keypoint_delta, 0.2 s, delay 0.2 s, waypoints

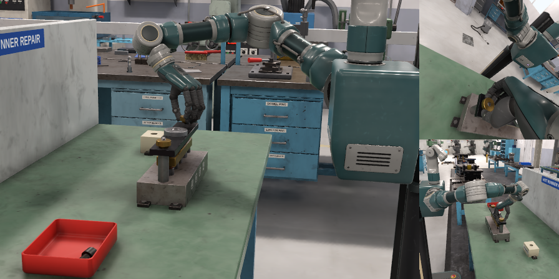R -52 307 1472, 0 100 -1, 92 -1 -38, 24, tips 15 28 124, 21 67 125, 4 67 125, -12 63 122, -28 66 109. Base. Camera 450, 1 24 97, 100 -2 0

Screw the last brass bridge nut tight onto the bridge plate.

R501500499532500512465500490t503520494i499488497m501492497r500498500l501498500 B500500500
